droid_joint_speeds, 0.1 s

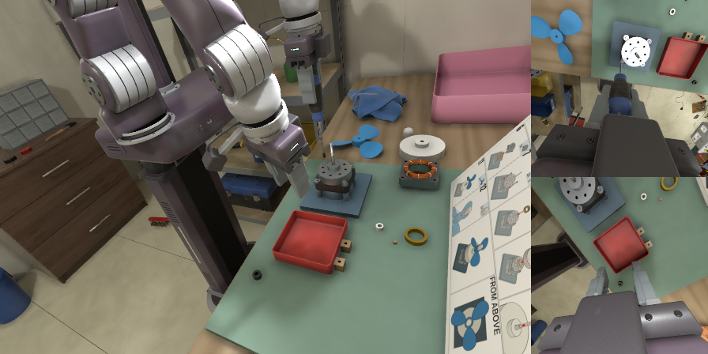R joints 12 12 34 106 25 32 -98, 388 -209 200, 2 22 -97, 91 -41 -7, 40. L joints -30 6 29 104 0 40 27, 357 19 260, 0 0 -100, -4 -100 0, 29. Torso joints 796. Base. Camera 584 -545 497, -49 66 -57, 87 43 -24

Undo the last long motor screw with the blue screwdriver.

[-0.49, 0.32, -0.16, 0.02, -0.11, -0.32, 2.19, 0.80, 0.51, -0.31, 0.03, 0.31, 0.03, -0.04, 0.26, 1.00, 0.000, 0.000, 0.000, 0.00]
